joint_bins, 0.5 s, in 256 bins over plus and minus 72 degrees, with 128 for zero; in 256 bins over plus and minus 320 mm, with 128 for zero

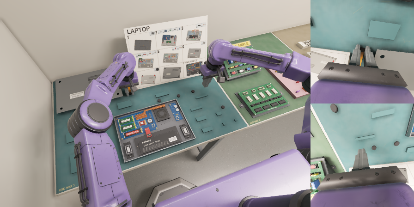R joints 105 50 70 95 -52 -97 71, 539 -251 73, 1 0 -100, -1 100 0, 0. L joints 101 7 50 48 -31 -83 52, 647 116 16, 0 0 -100, 5 100 0, 16. Torso joints 722. Base. Camera 123 174 712, 50 -19 -84, -33 -95 2

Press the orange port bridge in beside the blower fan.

128 128 128 128 128 128 128 0 139 132 129 143 129 125 151 27 128 128 128 128
